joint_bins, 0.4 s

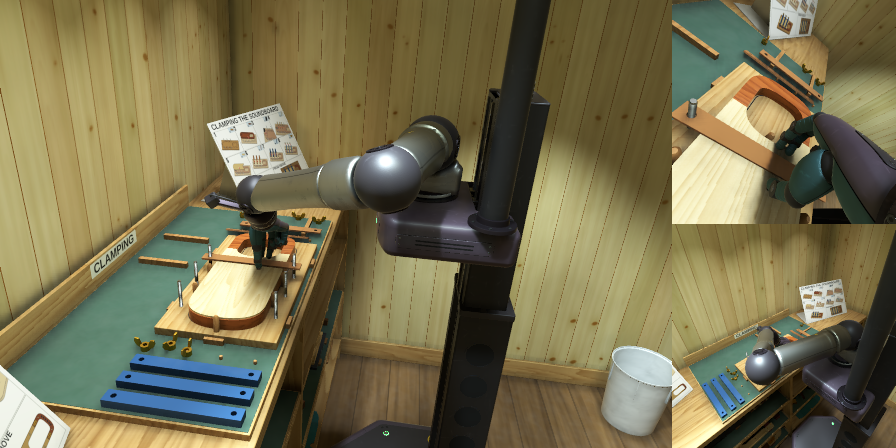R joints -77 85 -69 115 56 50 74, 418 24 76, 4 -2 -100, -2 -100 2, 38, tips 15 20 124, 24 73 126, 6 73 125, -10 40 65, -22 39 59. Torso joints 840. Base. Camera 125 1067 647, 11 -91 -41, -99 -14 5

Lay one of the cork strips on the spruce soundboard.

131 126 125 131 128 127 121 77 128 138 127 127 123 128 128 125 127 128 128 128 128 128 127 128 128 128 128
